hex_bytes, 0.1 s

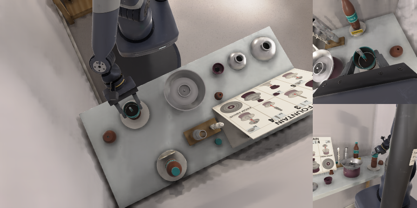R -88 866 112, 36 69 -63, -87 0 -50, 57. Camera 1871, 0 99 15, 100 0 0

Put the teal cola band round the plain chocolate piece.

7AA801853800800800926
